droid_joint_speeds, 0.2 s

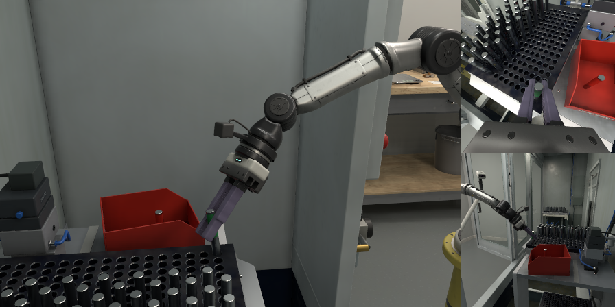R joints -3 23 16 77 42 32 133, 620 118 1045, 58 39 -72, 40 -90 -16, 13. Camera 645 735 1431, -10 -92 -37, -99 11 0

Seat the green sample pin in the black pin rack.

[-0.14, -0.21, 0.16, 0.23, 0.03, -0.48, -0.23, 1.00]
